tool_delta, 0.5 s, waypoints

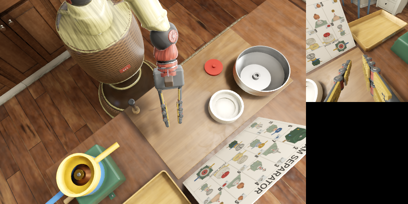R -8 734 204, 6 71 -70, -99 -1 -10, 30. Camera 939, -10 94 34, 99 11 0

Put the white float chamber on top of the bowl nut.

R391330536524502478500
